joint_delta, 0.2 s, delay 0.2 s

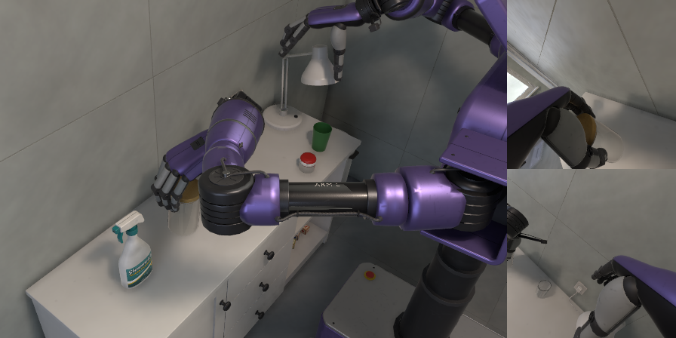R joints 86 36 -65 126 52 -93 69, 701 -108 436, 14 8 -99, 97 20 16, 168, tips 26 -19 216, 37 182 218, 7 183 219, -22 184 213, -49 181 180. L joints 88 41 -98 102 49 -105 124, 791 425 162, 1 9 -100, -45 -89 -9, 87, tips 27 -25 218, 37 -135 219, 6 -141 220, -22 -132 213, -48 -137 191. Torso joints 414. Camera -4 1280 1330, 40 -63 -67, -80 -59 8

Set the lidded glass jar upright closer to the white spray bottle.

R501500500501499498501500t500500500i500500500m500500500r500500500l500500500 L507604492597509511457485t498467495i499515498m502514497r500504499l500500500
